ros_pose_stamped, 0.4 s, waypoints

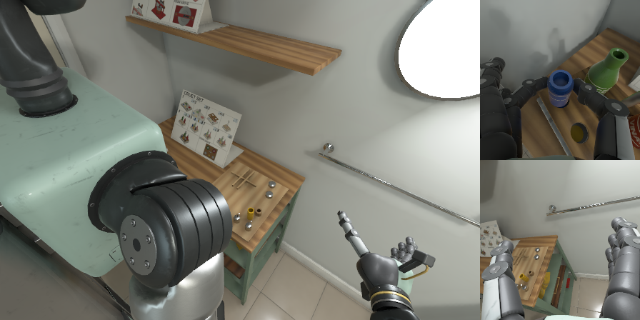R 408 -462 393, 91 35 -21, 30 -92 -25, 126, tips 0 -75 145, 23 74 147, 0 74 147, -23 74 147. L 399 710 114, 64 62 -46, 69 -72 -1, 27, tips 0 24 145, 23 -77 145, 0 -21 146, -23 -78 145. Base. Camera 4 -382 851, 58 45 -68, 64 -76 4
right_pose: {position: {x: 0.4082, y: -0.4624, z: 0.3929}, orientation: {x: -0.776, y: -0.041, z: -0.598, w: 0.194}}
right_gripper: {position: 0.1261}
right_thumb: {thumb_x: 0.0000, thumb_y: -0.0753, thumb_z: 0.1451}
right_index: {index_x: 0.0230, index_y: 0.0737, index_z: 0.1467}
right_middle: {middle_x: 0.0000, middle_y: 0.0737, middle_z: 0.1467}
right_ring: {ring_x: -0.0230, ring_y: 0.0737, ring_z: 0.1467}
left_pose: {position: {x: 0.3990, y: 0.7099, z: 0.1136}, orientation: {x: -0.793, y: -0.317, z: -0.481, w: 0.197}}
left_gripper: {position: 0.0274}
left_thumb: {thumb_x: 0.0000, thumb_y: 0.0239, thumb_z: 0.1445}
left_index: {index_x: 0.0230, index_y: -0.0773, index_z: 0.1455}
left_middle: {middle_x: 0.0000, middle_y: -0.0212, middle_z: 0.1463}
left_ring: {ring_x: -0.0230, ring_y: -0.0780, ring_z: 0.1451}
base: {forward: 0.0000, left: 0.0000, turn_left: 0.000}

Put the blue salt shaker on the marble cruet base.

right_pose: {position: {x: 0.4080, y: -0.4626, z: 0.3929}, orientation: {x: -0.776, y: -0.041, z: -0.598, w: 0.194}}
right_index: {index_x: 0.0230, index_y: 0.0736, index_z: 0.1468}
right_middle: {middle_x: 0.0000, middle_y: 0.0736, middle_z: 0.1468}
right_ring: {ring_x: -0.0230, ring_y: 0.0736, ring_z: 0.1468}
left_pose: {position: {x: 0.4007, y: 0.7090, z: 0.1108}, orientation: {x: -0.793, y: -0.316, z: -0.480, w: 0.199}}
left_gripper: {position: 0.0125}
left_thumb: {thumb_x: 0.0000, thumb_y: 0.0120, thumb_z: 0.1409}
left_index: {index_x: 0.0230, index_y: -0.0772, index_z: 0.1455}
left_middle: {middle_x: 0.0000, middle_y: -0.0033, middle_z: 0.1398}
left_ring: {ring_x: -0.0230, ring_y: -0.0785, ring_z: 0.1449}
base: {forward: 0.0001, left: 0.0001, turn_left: -0.001}
